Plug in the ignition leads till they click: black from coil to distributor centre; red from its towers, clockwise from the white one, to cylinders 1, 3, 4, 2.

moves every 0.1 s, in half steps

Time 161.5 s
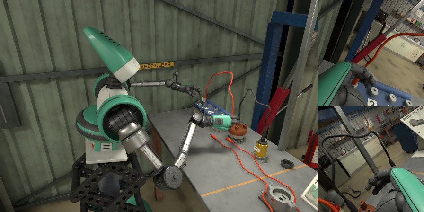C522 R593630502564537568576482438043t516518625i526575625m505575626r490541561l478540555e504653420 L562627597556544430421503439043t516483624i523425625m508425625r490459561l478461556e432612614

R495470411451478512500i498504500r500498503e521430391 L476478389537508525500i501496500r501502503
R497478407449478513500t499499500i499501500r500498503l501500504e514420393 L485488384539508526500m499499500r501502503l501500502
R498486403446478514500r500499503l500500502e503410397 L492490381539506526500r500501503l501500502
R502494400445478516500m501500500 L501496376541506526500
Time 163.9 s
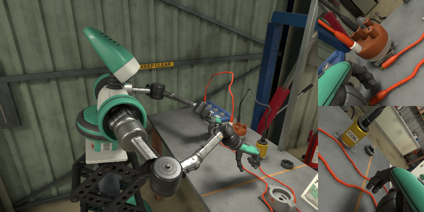C522 R593656437515597482597490524046t515516625i524577625m507577626r490540566l479539559e501615380 L577663522503599512409507460036t515479624i524429625m507428625r490460566l479461560e493610568

L504536502i500505500m500504500
L502530501t499497500i500505500m500504500
L502518501t499497500i500505500m500504500e502502496
Lt500496500i500505500m500504500
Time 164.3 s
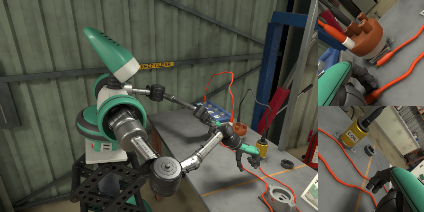C522 R593655437515597482597490524046t515516625i524577625m507577626r490540566l479539559e501615380 L578667521503599511409507460027t514476624i524436625m507433625r490460566l479461560e493612567

L499508502502500501500i500505500m500504500
Lt501496500i500505500m500504500
Lt501495500i500505500m500504500
Li500505500m500504500
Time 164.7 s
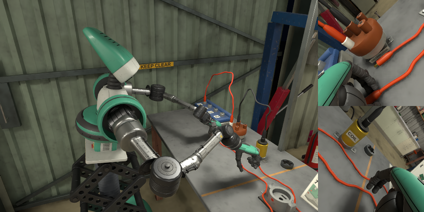C522 R593656437515597482597490524046t515516625i524577625m507577626r490540566l479539559e501615380 L578667521503599512408507460020t514474625i524442626m507438625r490460566l479461560e493612567

Lt501494500i500506500m500504500
Lt501493500i500506500m500504500
Lt501492499i500506499m500505500
Lt501496499i499501499m500505500
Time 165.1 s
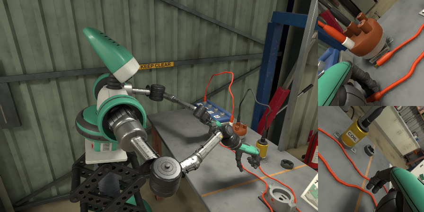C522 R593656437515597482597490524046t515516625i524577625m507577626r490540566l479539559e501615380 L578667521503599512409507460013t514473625i525446626m507443625r490460566l479461560e493612567

Lm500505500
Lt501494499i499503499m500501500
L500508504t502485497i498508498m499504498r500500499l500500498
Lt503476493i497512496m499507495r500500497l500500497
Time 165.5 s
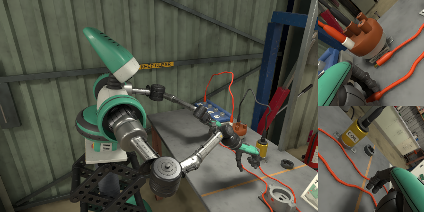C522 R593656437515597482597490524046t515516625i524577625m507577626r490540566l479539559e501615380 L578667521503599512408507460011t514472625i524446626m506445625r490460565l479461559e493612567

Lt503472490i497513494m499510494l501500497
L495498511i497513494r500500497l501499497
L489484519i497514495m499510495r500500497
L479476533t504474491r500500497l500500498
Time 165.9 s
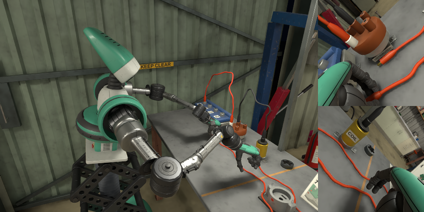C522 R593656437515597482597490524046t515516625i524577625m507577626r490540566l479539559e501615380 L576666524503599512409507460009t514470624i524446626m506445625r490460561l479460555e493611569

L467476547i496515494m499511494r500500497l500500498
L454482565
L444484580r500499497l500499498e451488583
L437488590e437484590
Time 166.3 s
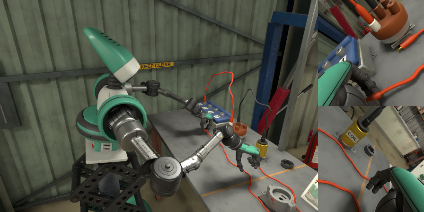C522 R593656437515597482597490524046t515516625i524577625m507577626r490540566l479539559e501615380 L566662539504599512409508460009t513470624i523446626m505445625r490460558l479460553e485610584

L432488597e426486590
L428490602r499499499l500499498e415490585
L428492602e407488580
L432492597499500502500e405486568
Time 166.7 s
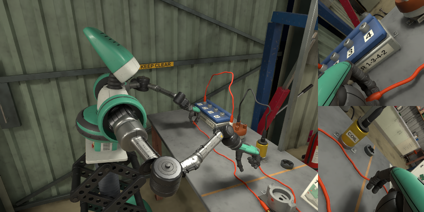C522 R593656437515597482597490524046t515516625i524577625m507577626r490540566l479539559e501615380 L552660560504599512409508460009t513470624i523446626m505445625r490459557l478458551e468607602

L435494590t504474491m500511495r500498499e406486557
L444492578
L455494563
L465496550
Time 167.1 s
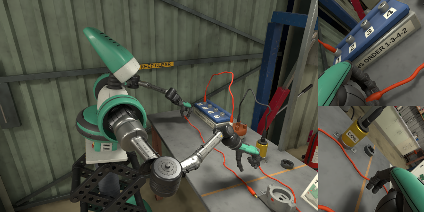C522 R593656437515597482597490524046t515516625i524577625m507577626r490540566l479539559e501615380 L541659575503599512408508460009t513470624i523447626m505445625r490457556l478458551e450604612

L473498538
L483498523
hold
hold
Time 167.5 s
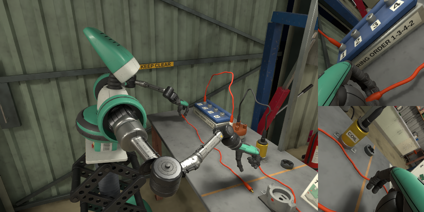C522 R593656437515597482597490524046t515516625i524577625m507577626r490540566l479539559e501615380 L538658580503599512408507460009t513470624i523447626m505445625r490457556l478458551e443604614

hold
R489492480
R475484461
R469482452500498500500
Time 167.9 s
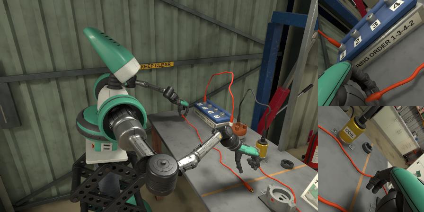C522 R590654432515597482597490524046t515516625i524577625m507577626r490540566l479539559e498610376 L538658580503599512408507460009t513470624i523447626m505445625r490457556l478458551e444604614

R467488451
R475504461500498500500
R484518476
R492518488
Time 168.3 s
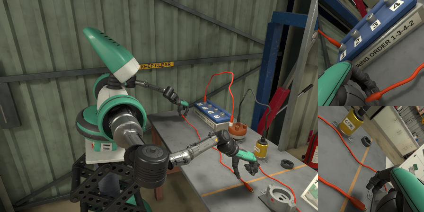C522 R585655424515597482596489525046t515516625i524577625m507577626r490540566l479539559e491598371 L538658580503599512409507460009t513470624i523447626m505445625r490457556l478458551e444604614

hold
hold
hold
R508522501t500506500i500495500m500494500
